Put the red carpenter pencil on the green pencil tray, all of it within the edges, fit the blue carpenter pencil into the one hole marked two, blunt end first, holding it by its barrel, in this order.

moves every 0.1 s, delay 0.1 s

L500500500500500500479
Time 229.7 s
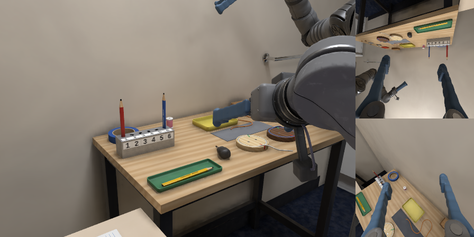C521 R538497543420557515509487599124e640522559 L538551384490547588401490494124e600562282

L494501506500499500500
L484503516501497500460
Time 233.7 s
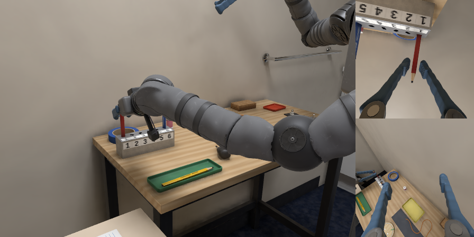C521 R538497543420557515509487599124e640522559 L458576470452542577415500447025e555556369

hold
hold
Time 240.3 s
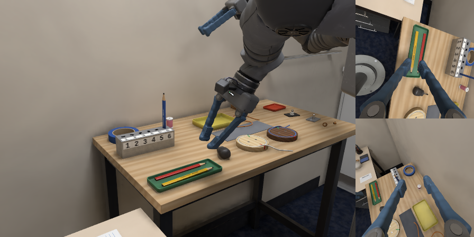C521 R524519528422561486479497598043e640528558 L523582427455589507447467578018e538497347

R475542471501483495500 L513486476
R475542472503483494500 L507493487
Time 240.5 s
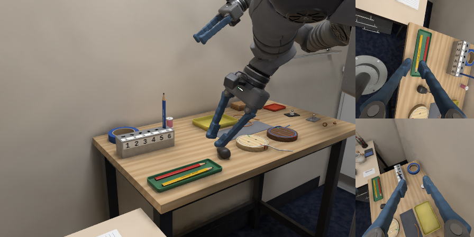C521 R519527522426564477468497595043e637525559 L526577420455589507447467578018e539491338

R476542471504483493500
R476542472505483492500
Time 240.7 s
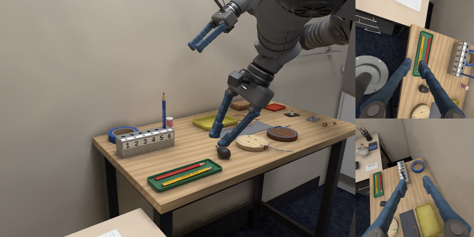C521 R515534518431567471459497591043e633522560 L527577419455589506447468578018e539491338

R476542472506483491500
R476542472507483490500
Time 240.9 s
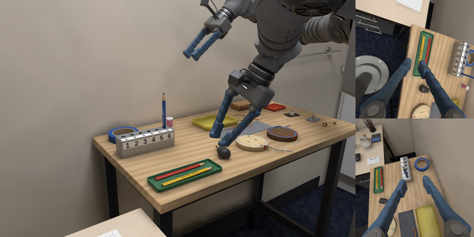C521 R511541513438571467450496587043e628515561 L527577419455589506447468578018e539491338

R476541472508483489500
R476541472509483487500e440443491
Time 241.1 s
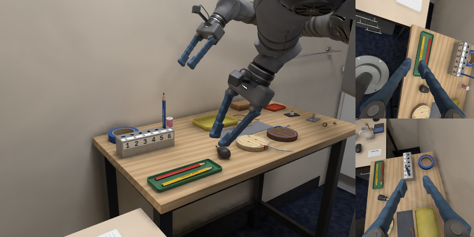C521 R508546510443575465444496583043e624511561 L527577419455589506447468578018e539491338

R476542472510483486500e432444483
R477541473510484485500e427447475
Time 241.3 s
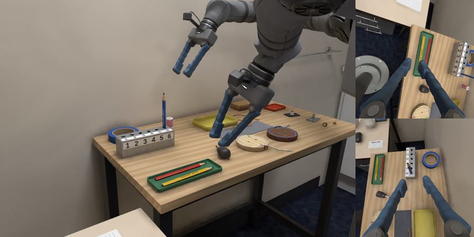C521 R504552505452580464436496577043e615502560 L527577419455589506447468578018e539491338

R480536476510486487500e433455471
R484528481508489489500e444464471
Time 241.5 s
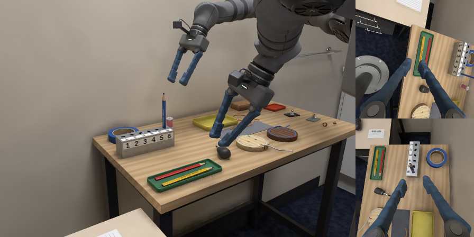C521 R500559501463586465429498570043e604493557 L527577419455589506447468578018e539491338

R490518488506493493500
R495509494503497496500
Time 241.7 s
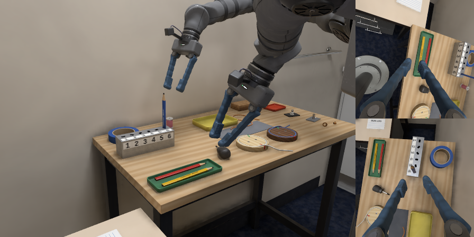C521 R498564498470589466425500566043e593486552 L527577419455589506447468578018e539491338

hold
hold
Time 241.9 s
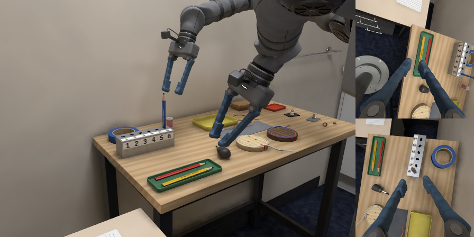C521 R497565497473591468424500564043e589483549 L527577419455589506447468578018e539491338

hold
R508498504501500503500
R518495510503501506500
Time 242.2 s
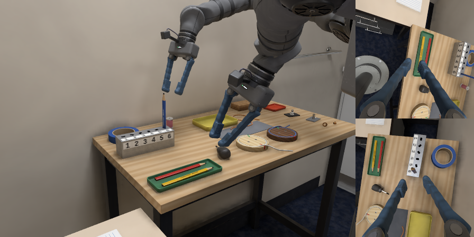C521 R497565497473591468424500565043e589483549 L527577419455589506447468578018e539491338

R532488520506501508500
R544481527509502509500
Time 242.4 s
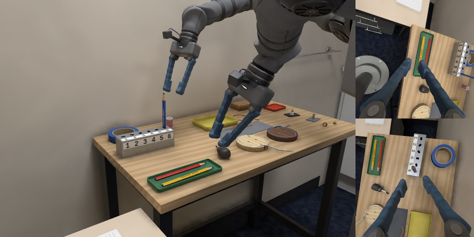C521 R499565498471590469424498565043e592484551 L527577419455589506447468578018e539491338

R552475532512502509500
R555472534514502510500
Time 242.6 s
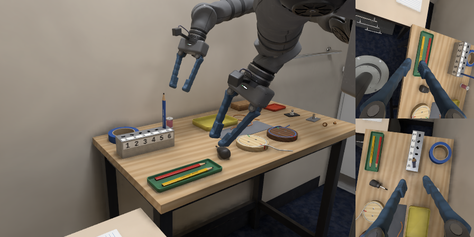C521 R507561503465590474425489565043e607490558 L527577419455589506447468578018e539491338

R553474532514502510500e563594514
R548479529512502511500e553602502
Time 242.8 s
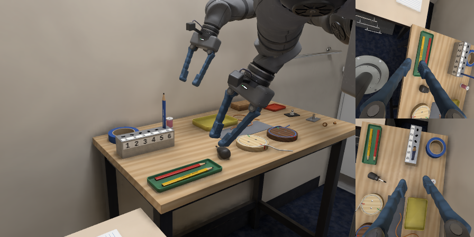C521 R516556509459589482426480565043e619505561 L527577419455589506447468578018e539491338

R541489524507502512500
R534500520502502514500
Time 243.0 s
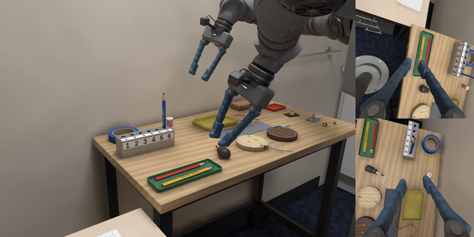C521 R524553513453587487428471563043e627522560 L527577419455589506447468578018e539491338

R522514512496502516500
R509525504490502518500
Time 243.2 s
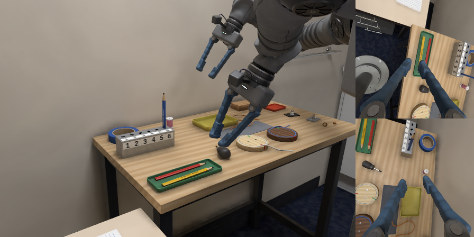C521 R528553515447584488431466564043e631529559 L527577419455589506447468578018e539491338

R493535493485501516500
R478541483482499514500
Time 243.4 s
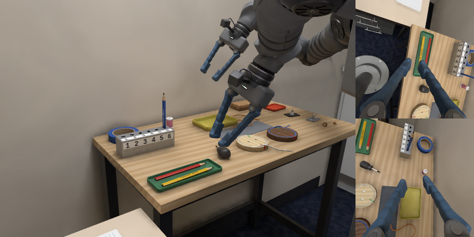C521 R530556516439578485435462566043e639542553 L527577419455589506447468578018e539491338

R464543474481497508500e493551468
R455540469481496503500e472538478
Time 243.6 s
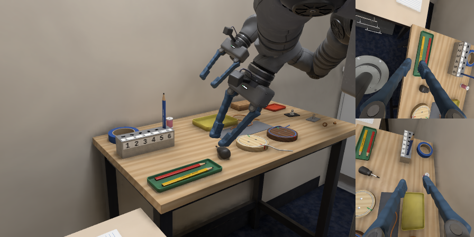C521 R527564514432569476438464570043e643558544 L527577419455589506447468578018e539491338

R452531469485496497500
R454522471489496492500
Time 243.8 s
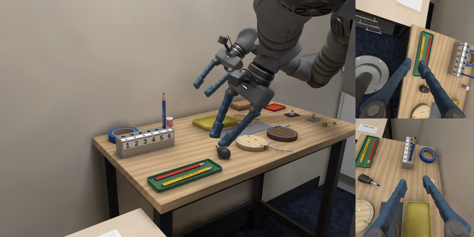C521 R521569510432566469438469572043e641561542 L527577419455589506447468578018e539491338

R461508476495496488500
R469497482500496484500
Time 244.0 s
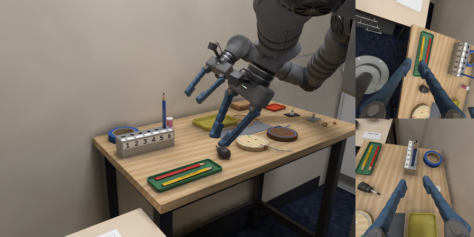C521 R513573505434566463435476572043e632562542 L527577419455589506447468578018e539491338

R477487489506496481500 Le499504499
R482481494509496480500e432452515
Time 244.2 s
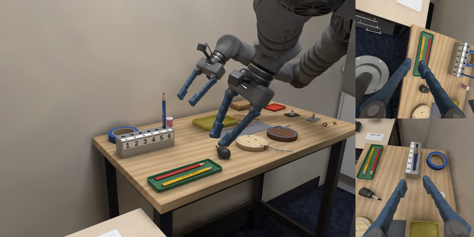C521 R508574501441570460431482571043e622558545 L527577419455589506447468578018e539490338

R484479496510496479500e431457506
R483479495509496480500
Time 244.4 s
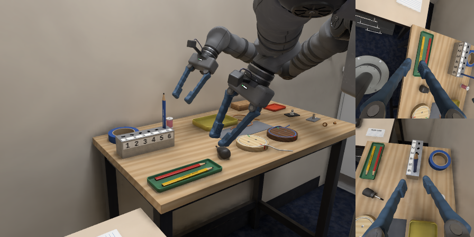C521 R504570499453580463427488568043e606547549 L527577419455589506447468578018e539491338

R483483494507497482500
R483488493504497486500
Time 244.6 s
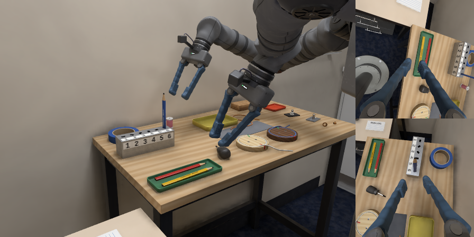C521 R501567498463586466425494565043e595542548 L527577419455589506447468578018e539491338

R487494494502498491500
hold
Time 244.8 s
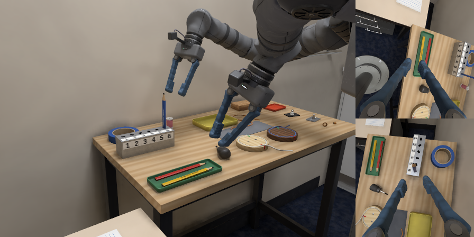C521 R498566497470590467423498564043e588539546 L527577419455589506447468578018e539491338

hold
hold
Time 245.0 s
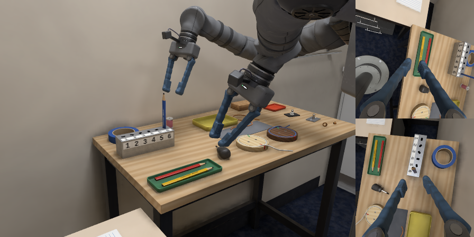C521 R497565497473591467423500564043e587539545 L527577419455589506447468578018e539491338

hold
R494509493
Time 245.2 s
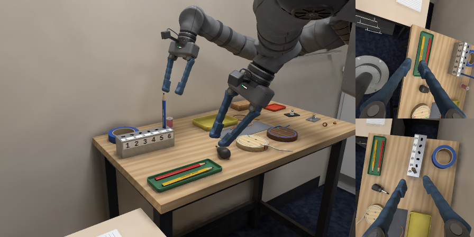C521 R497565497473591467423500564043e587538545 L527577419455589506447468578018e539491337

R488518486500500500482
R483526480
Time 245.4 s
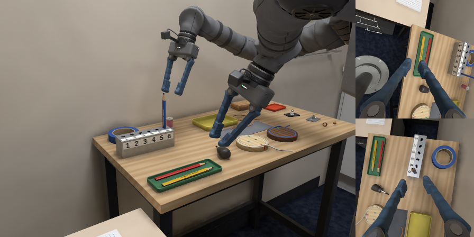C521 R496567495473591467423500564043e586540544 L527577419455589506447468578018e539491337

R483526479
R486521483
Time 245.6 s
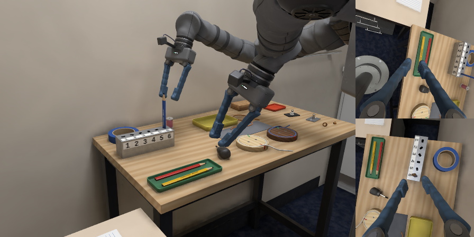C521 R493571492473591467423500564028e584541543 L527577419455589506447468578018e539491337

R490515488
hold
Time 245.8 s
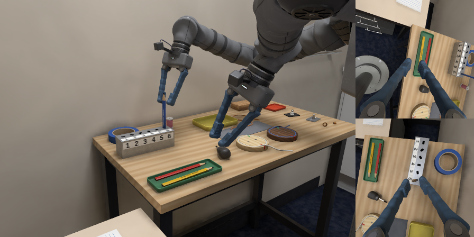C521 R491574490473591467423500564025e582543540 L527577419455589506447468578018e539491337

hold
hold
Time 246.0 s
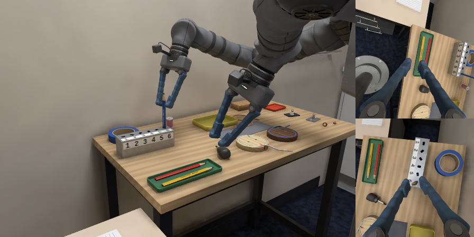C521 R490576489473591467423500564025e581544539 L527577419455589506447468578018e539491337

R500500499500500500475
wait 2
R500500500
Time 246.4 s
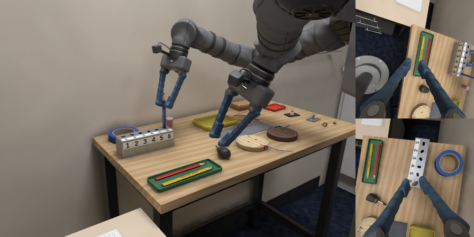C521 R490576489473591467423500564025e581544539 L527577419455589506447468578018e539491337

hold
hold
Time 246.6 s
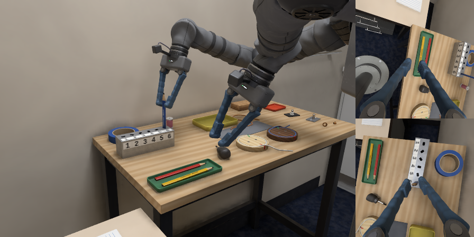C521 R490576488473591468423500564012e581544539 L527577419455589506447468578018e539491337

hold
hold
R500492500
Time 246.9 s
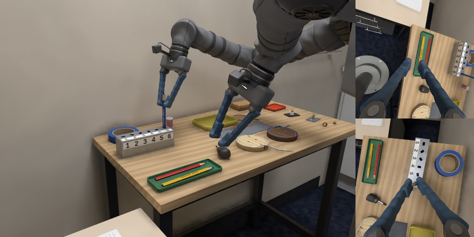C521 R490576489473591467423500564011e581544539 L527577419455589506447468578018e539491337

R500482500
R500469500
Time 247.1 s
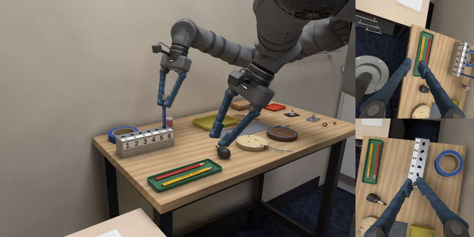C521 R490574489473591467423500564011e581543539 L527577419455589506447468578018e539491337

R500462500e490484501
R500462500
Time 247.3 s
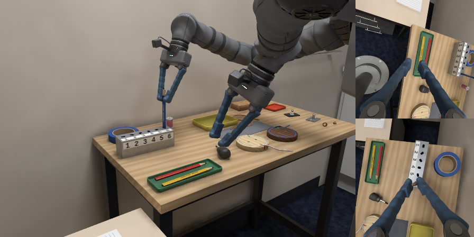C521 R490568488473591468423500564011e579541539 L527577419455589506447468578018e539491337

R499466499
R491475494500495500500
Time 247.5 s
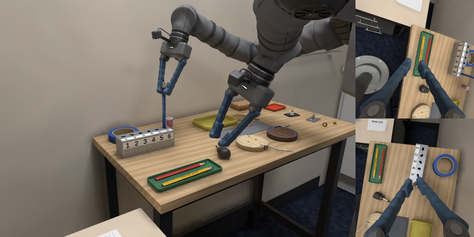C521 R490562488473591468423500564011e577538539 L527577419455589506447468578018e539491337

R480483488500490500500
R466491480499483500500
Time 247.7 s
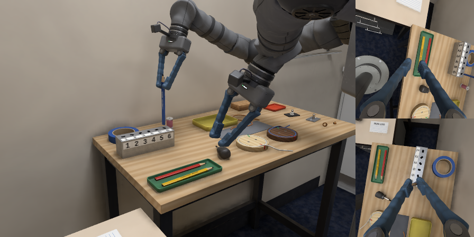C521 R488559487474591466420500561011e574536538 L527577419455589506447468578018e539491337

R456496474500479500500
R450500470500477500500
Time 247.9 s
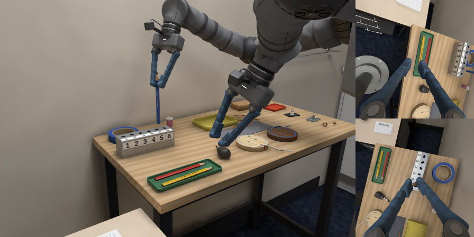C521 R482558483479591463414501551011e567533533 L527577419455589506447468578018e539491337

R449504469500476501500
R457509474500479501500
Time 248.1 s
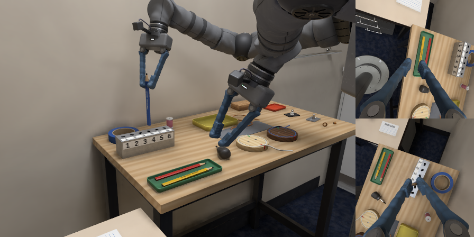C521 R473558478485591461408502539011e558528526 L527577419455589506447468578018e539491338

R468512481500483502500
R481512489
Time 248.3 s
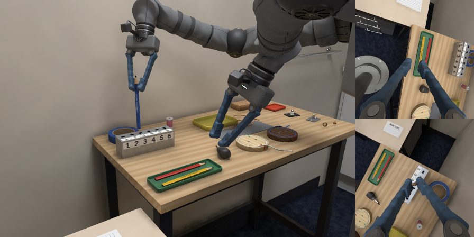C521 R468559475488590459405502531011e555526522 L527577419455589506447468578018e539491338

R491509495501495501500
hold
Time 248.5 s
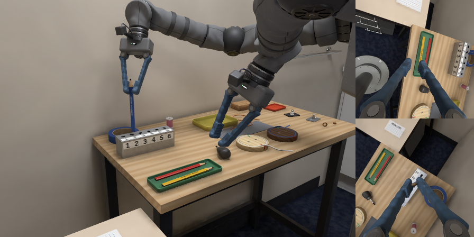C521 R465562473490590459403501525011e551525516 L527577419455589506447468578018e539491337

R499502500
hold
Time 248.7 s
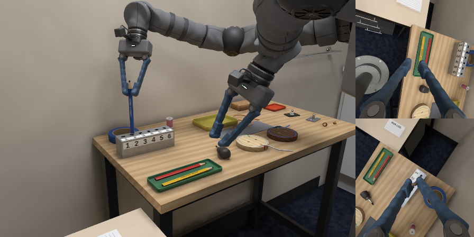C521 R465562473490591459403500525011e551524516 L527577419455589506447468578018e539491337

hold
R499501499
R499501498
R498502497
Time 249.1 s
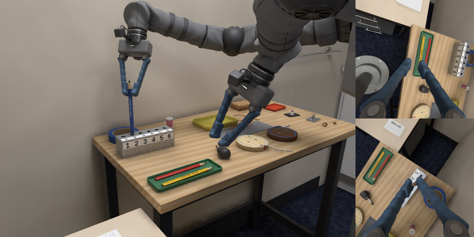C521 R465562473490591459403500524011e551524516 L527577419455589506447468578018e539491337

R499502498501500500500
R499504499
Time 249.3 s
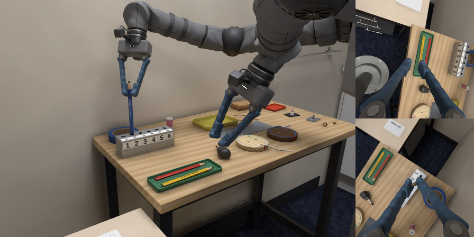C521 R465562473490591459403500525011e550524515 L527577419455589506447468578018e539491337

R500506500e501507498
R500512500500500501500
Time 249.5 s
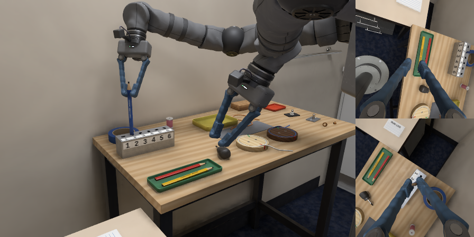C521 R464563473490591460403500524011e550525515 L527577419455589506447468578018e539491337

R500517500
R501524500499500501500
